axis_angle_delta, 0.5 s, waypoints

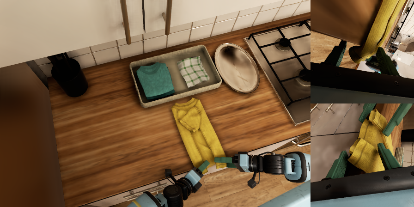R 490 -42 904, 38 78 -49, 22 44 87, 64. L 489 42 907, 39 -78 -49, 23 -43 87, 64. Base. Camera 372 287 1944, 40 -12 -91, -28 -96 1

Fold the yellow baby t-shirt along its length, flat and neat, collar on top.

right position: -0.2 0.0 0.5; rotation: 0.16 -0.49 0.86 0.4; gripper: 5.6
left position: -0.2 0.1 0.5; rotation: -0.41 -0.06 -0.91 0.2; gripper: 6.4
base: 0.0 0.0 0.0
